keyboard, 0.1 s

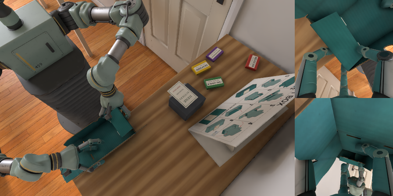R -258 763 124, 74 59 31, -31 -11 94, 71, tips 0 -45 147, 35 20 145, -39 22 147. L -180 749 281, 6 97 -23, -86 -6 -50, 61, tips 0 44 144, 29 -22 146, -30 -17 145. Base. Camera 804, -7 90 43, 100 7 0

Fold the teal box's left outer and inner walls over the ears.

R> z31 L> q1 l1 x17 thumb 0 -1 0 index -1 0 0 middle 1 0 0
